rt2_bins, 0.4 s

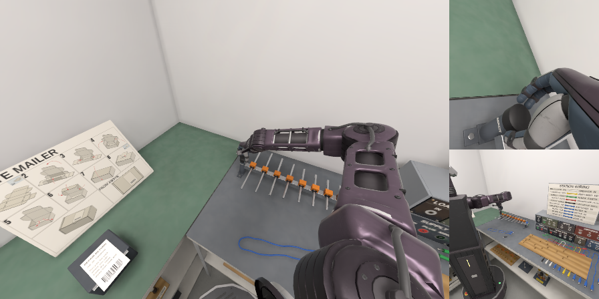R 519 -351 956, 0 0 -100, 98 -19 0, 38, tips 13 14 104, 20 64 105, 6 65 105, -9 35 48, -18 35 44. Base. Head -28 42. Camera 125 -43 1455, 65 -35 -67, -47 -88 0

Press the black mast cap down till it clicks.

0 128 128 139 128 128 128 132 128 128 128 128 128 128 128 128 128 128 127 131 128 128 130 128 128 128 128 128
